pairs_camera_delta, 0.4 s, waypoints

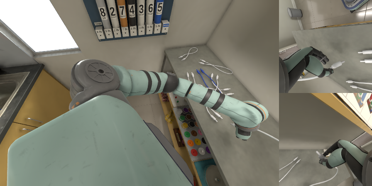R 576 -59 192, 14 38 92, 82 48 -32, 2, tips 12 29 104, 13 50 105, 6 38 53. L 491 169 448, 74 1 67, 0 -100 1, 25, tips 12 -21 105, 18 -58 106, 3 -58 105. Base. Head 54 57. Camera 1477, -3 -53 -85

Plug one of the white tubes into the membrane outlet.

R: position x=+0 y=-1 z=+0 rotation rx=-0.1 ry=+0.0 rz=+0.0 grip=-1 thumb thumb_x=+2 thumb_y=+24 thumb_z=-11 index index_x=+4 index_y=-24 index_z=-12 middle middle_x=+0 middle_y=+0 middle_z=+0 | L: position x=+2 y=+0 z=+1 rotation rx=+0.0 ry=-0.1 rz=+0.0 grip=+1 thumb thumb_x=+0 thumb_y=+0 thumb_z=+0 index index_x=+0 index_y=+0 index_z=+0 middle middle_x=+0 middle_y=+0 middle_z=+0 | base forward=+0 left=+0 turn_left=+0.0
